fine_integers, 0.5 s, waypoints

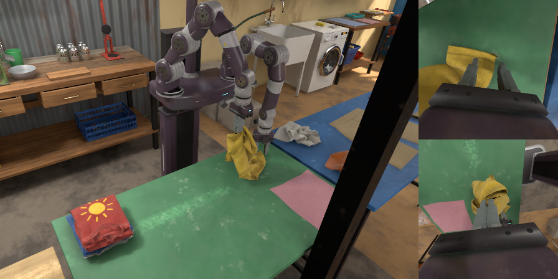R 406 -58 1060, 0 0 -100, -100 -1 0, 5. L 359 169 827, 1 0 -100, 49 87 0, 44. Base. Camera 1187 -840 1709, -65 52 -55, 59 80 6
40630,-5843,106035,-22349,22076,2,467,35942,16883,82686,7959,30300,9,4376,0,0,0

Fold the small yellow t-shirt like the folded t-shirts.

40637,-5812,106041,-22259,22182,11,231,36061,16825,82257,8033,30248,121,4376,-1,21,0
